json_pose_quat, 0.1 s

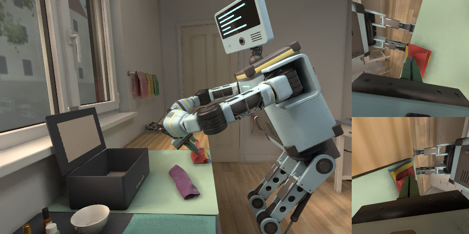R 452 -104 69, -69 1 -72, -72 -8 69, 2. L 435 103 69, -68 -15 -72, 72 6 -69, 2. Base. Camera 396 1146 389, 12 -98 -14, -99 -12 -5
{"right": {"position": [0.452, -0.104, 0.069], "rotation": [0.248, 0.679, -0.633, -0.278], "gripper": 0.002}, "left": {"position": [0.435, 0.103, 0.069], "rotation": [0.219, -0.615, -0.694, 0.304], "gripper": 0.002}, "base": [0.000, 0.000, 0.000]}

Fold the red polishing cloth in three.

{"right": {"position": [0.451, -0.104, 0.068], "rotation": [0.259, 0.674, -0.631, -0.282], "gripper": 0.000}, "left": {"position": [0.433, 0.103, 0.067], "rotation": [0.228, -0.610, -0.692, 0.311], "gripper": 0.000}}
